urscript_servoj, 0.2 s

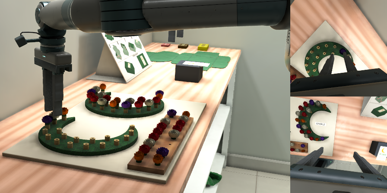R joints 111 56 -104 119 -79 88 -119, 516 -302 1102, 0 0 -100, 0 -100 0, 128. L joints 85 30 -93 71 -93 83 -83, 735 232 947, 0 0 -100, 83 -55 0, 39. Torso joints 771. Base. Camera 179 1230 1317, 27 -92 -28, -96 -29 4
servoj([1.9309, 0.9853, -1.8123, 2.0781, -1.3717, 1.5292, -2.0760]) # right
rq_move(0) # right
servoj([1.4846, 0.5294, -1.6303, 1.2418, -1.6158, 1.4435, -1.4403]) # left
rq_move(177) # left
set_torso([0.771])
set_base([0.000, 0.000, 0.0000])

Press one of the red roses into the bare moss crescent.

servoj([1.9273, 0.9852, -1.8143, 2.0792, -1.3764, 1.5257, -2.0751]) # right
servoj([1.4978, 0.6674, -1.6503, 1.5256, -1.6307, 1.4409, -1.3283]) # left
set_torso([0.773])
set_base([0.000, 0.000, -0.0004])
